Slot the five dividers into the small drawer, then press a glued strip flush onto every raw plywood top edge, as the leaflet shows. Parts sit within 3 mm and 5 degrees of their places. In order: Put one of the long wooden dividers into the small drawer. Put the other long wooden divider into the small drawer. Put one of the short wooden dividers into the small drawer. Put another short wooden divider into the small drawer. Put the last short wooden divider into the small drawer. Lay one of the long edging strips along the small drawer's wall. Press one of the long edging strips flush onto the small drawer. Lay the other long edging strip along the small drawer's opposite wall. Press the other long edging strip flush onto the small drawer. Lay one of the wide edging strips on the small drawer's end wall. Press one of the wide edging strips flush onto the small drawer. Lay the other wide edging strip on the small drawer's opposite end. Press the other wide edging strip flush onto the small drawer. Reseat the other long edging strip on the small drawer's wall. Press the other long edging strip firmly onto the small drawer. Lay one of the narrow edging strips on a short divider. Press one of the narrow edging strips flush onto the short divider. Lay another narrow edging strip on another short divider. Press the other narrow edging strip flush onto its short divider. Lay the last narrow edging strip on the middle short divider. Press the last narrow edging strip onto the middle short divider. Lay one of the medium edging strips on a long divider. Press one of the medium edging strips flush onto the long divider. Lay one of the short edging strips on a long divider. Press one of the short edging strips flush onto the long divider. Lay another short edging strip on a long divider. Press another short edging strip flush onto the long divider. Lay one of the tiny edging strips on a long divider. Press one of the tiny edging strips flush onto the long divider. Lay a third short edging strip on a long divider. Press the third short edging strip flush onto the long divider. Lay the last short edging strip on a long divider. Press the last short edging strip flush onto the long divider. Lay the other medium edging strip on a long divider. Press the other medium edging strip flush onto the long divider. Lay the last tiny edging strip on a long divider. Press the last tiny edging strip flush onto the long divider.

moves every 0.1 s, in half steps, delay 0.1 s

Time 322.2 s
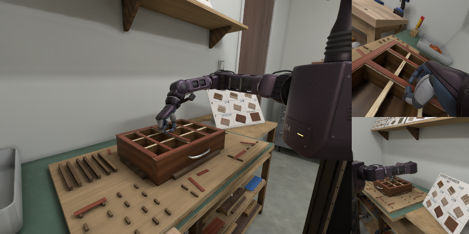C514 R494555398513598483423500436003t515527591i516547592m506538553r492536547l482535542e560505457

R502504496
R502506499
R502506499
R502506499
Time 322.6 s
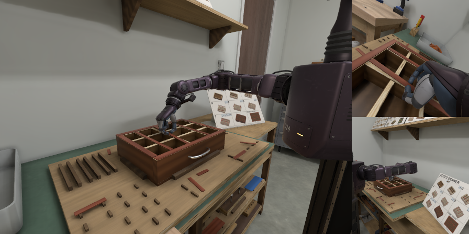C514 R494556398513598484423500436003t516527590i516547592m506538553r492536547l482535542e560506457

R500506497
hold
R500502497t500504498i500496498
R502500499t500502500i500499500
R502498499t500499500i500501500
Rt500497500i500504500
R502496499t500494500i500506500
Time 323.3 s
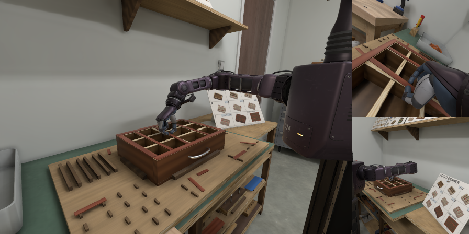C514 R494556398513598484423500436004t516527591i516547592m506538553r492536547l482535542e560506457

R505488504t499495500i499509500m500499504r500500503l500500501
R511484509m500498506r500499503l500499504
R516486516m500498506r500498506l500499503
R517494517t499500500m500500505r500500504l501499505
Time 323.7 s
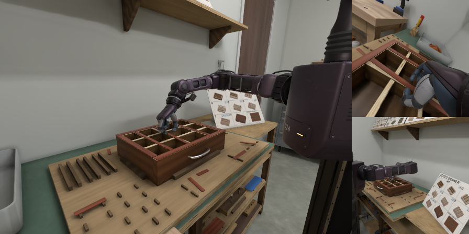C514 R495555399513598484423500436012t515521590i515556592m506537556r492535549l482534544e561505458

R511502512m500500504r500500503
R505508504r500500502l501499503e508496504
R502512499
R500514497r500500502l500500501
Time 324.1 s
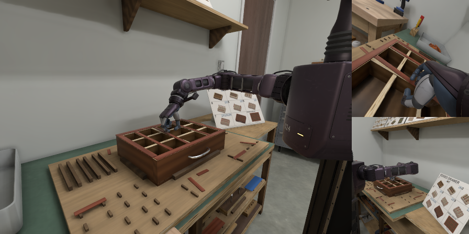C514 R497555402513598484423500436013t514521590i515557592m506536562r492534554l482533549e564505459

R500512497l500500501
R502508499r500500501
R502508499500500500500i499501501
Ri499502502
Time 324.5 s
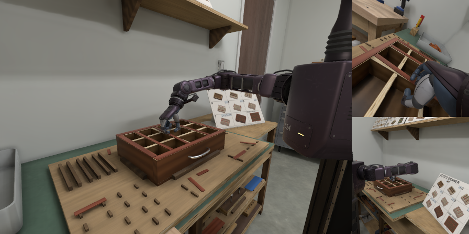C514 R497556402513598484423500436012t514521590i515556590m505536562r492534555l482533550e564505459

hold
Ri499502503
hold
R497498500502498499500t499498500i498506503
R490484503i498507503
